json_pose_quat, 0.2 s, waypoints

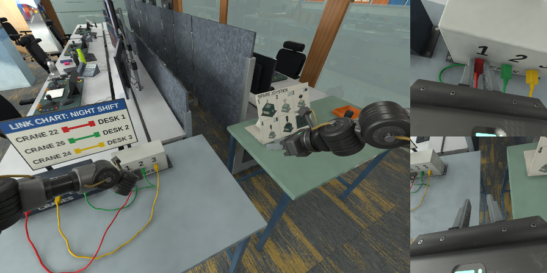R 564 -293 1158, 64 37 -67, 50 -86 0, 33. L 671 288 919, 69 25 -68, 34 -94 0, 18. Base. Camera 136 -8 1573, 76 -7 -64, -10 -100 0
{"right": {"position": [0.564, -0.293, 1.158], "rotation": [0.107, -0.883, -0.237, -0.392], "gripper": 0.033}, "left": {"position": [0.671, 0.288, 0.919], "rotation": [0.070, -0.902, -0.156, -0.396], "gripper": 0.018}, "base": [0.000, 0.000, 0.000]}

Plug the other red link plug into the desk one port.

{"left": {"position": [0.669, 0.287, 0.919], "rotation": [0.070, -0.903, -0.156, -0.395], "gripper": 0.033}}
